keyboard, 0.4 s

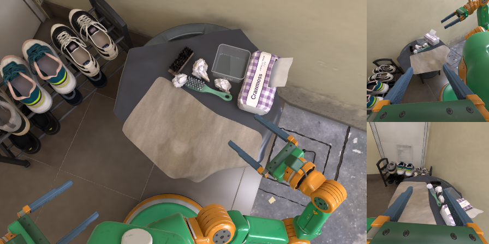R 153 756 147, -63 39 66, 70 -8 71, 80. L -227 715 -16, 62 52 58, 67 4 -75, 80. Camera 1475, 0 98 22, 100 0 0

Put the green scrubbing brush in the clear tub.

R> f17 L> f18
